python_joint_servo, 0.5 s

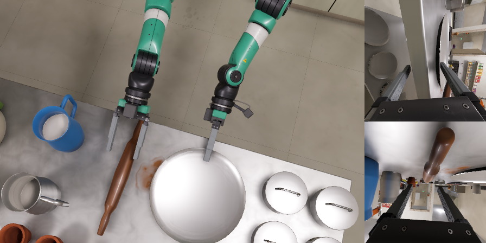R joints -2 42 52 -14 -29 16, 685 -201 906, 91 -8 -40, 9 100 0, 67. L joints -20 39 36 -58 -17 -27, 627 31 814, 91 -8 -40, 40 -4 91, 80. Torso joints 228. Base. Camera 845 4 1815, -29 -7 -95, -21 98 -1
right.servo_j([-0.040, 0.730, 0.913, -0.253, -0.502, 0.274])
right.gripper.move(0.067)
left.servo_j([-0.354, 0.673, 0.626, -1.007, -0.291, -0.475])
left.gripper.move(0.080)
torso.move(0.228)
base.move(0.000, 0.000, 0.000)

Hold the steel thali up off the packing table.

right.servo_j([-0.040, 0.727, 0.971, -0.230, -0.556, 0.247])
left.servo_j([-0.354, 0.640, 0.746, -0.800, -0.346, -0.693])
torso.move(0.217)
